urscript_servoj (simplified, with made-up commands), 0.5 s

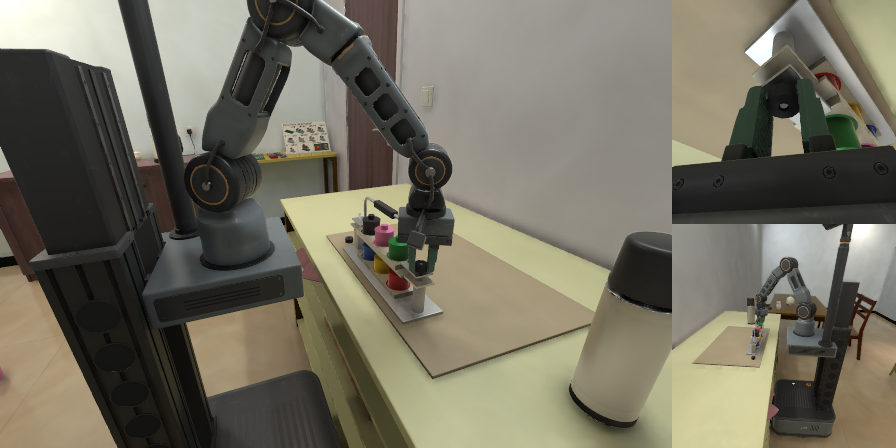R joints 30 24 119 3 37 88, 402 -187 888, 2 3 -100, -86 50 0, 24. Torso joints 486. Base. Camera 90 -632 1181, 28 89 -37, 95 -31 -4
servoj([0.5156, 0.4109, 2.0847, 0.0540, 0.6469, 1.5392])
rq_move(189)
set_torso([0.486])
set_base([0.000, 0.000, 0.0000])

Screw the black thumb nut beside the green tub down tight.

servoj([0.5151, 0.4126, 2.0803, 0.0519, 0.6557, 1.3662])
rq_move(147)
